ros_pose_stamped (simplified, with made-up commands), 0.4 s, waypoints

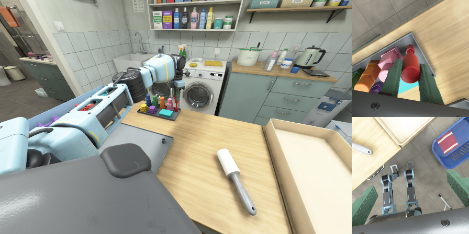R 387 -191 343, 0 0 -100, 0 -100 0, 110. L 624 538 111, 0 0 -100, -28 -96 0, 26. Base. Head 47 38. Camera 177 63 469, 53 58 -62, 73 -68 0
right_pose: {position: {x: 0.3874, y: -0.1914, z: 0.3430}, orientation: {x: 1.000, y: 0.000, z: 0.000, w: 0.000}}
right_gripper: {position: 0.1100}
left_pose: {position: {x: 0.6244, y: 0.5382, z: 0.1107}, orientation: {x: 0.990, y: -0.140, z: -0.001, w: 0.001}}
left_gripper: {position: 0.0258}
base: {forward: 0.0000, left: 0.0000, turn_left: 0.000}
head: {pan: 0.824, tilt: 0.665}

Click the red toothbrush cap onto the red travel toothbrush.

right_pose: {position: {x: 0.3878, y: -0.1911, z: 0.3427}, orientation: {x: 1.000, y: 0.000, z: 0.000, w: 0.000}}
left_pose: {position: {x: 0.6244, y: 0.5381, z: 0.1087}, orientation: {x: 0.990, y: -0.140, z: -0.001, w: 0.001}}
left_gripper: {position: 0.0598}
base: {forward: 0.0000, left: 0.0001, turn_left: 0.000}
